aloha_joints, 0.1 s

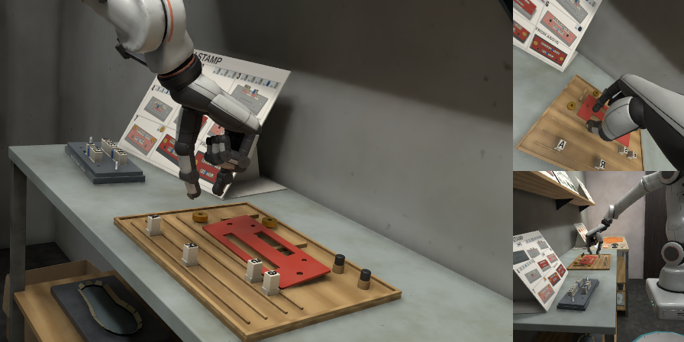R joints 43 1 116 27 47 -81, 506 -275 97, 1 0 -100, 100 -1 1, 8, tips 29 44 177, 30 89 178, 7 58 91, -14 53 83, -30 53 77. Torso joints 365. Base. Camera 15 -1037 388, 58 76 -27, 81 -58 12
[0.759, 0.013, 2.027, 0.470, 0.827, -1.411, 0.06, 0.029, 0.044, 0.177, 0.030, 0.089, 0.178, 0.007, 0.058, 0.091, -0.014, 0.053, 0.083, -0.030, 0.053, 0.077, 0.365, 0.000, 0.000, 0.000]

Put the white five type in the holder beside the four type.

[0.865, 0.128, 1.896, 0.463, 0.904, -1.526, 0.06, 0.029, 0.044, 0.177, 0.030, 0.089, 0.178, 0.007, 0.058, 0.091, -0.014, 0.054, 0.083, -0.029, 0.053, 0.078, 0.365, 0.000, 0.000, 0.000]
